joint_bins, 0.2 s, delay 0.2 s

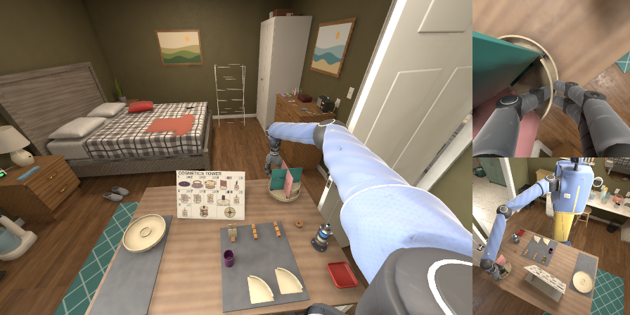R joints 84 44 -114 45 -70 14 72, 866 -704 109, -6 -2 -100, 92 38 -6, 1, tips 0 -11 177, 15 12 178, -15 12 178. Torso joints 878. Head -26 34. Camera 128 -71 914, 75 -35 -57, -43 -90 -2

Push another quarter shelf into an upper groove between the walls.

128 128 128 128 128 128 128 23 128 128 128 128 128 128 128 128 128 128 128 128
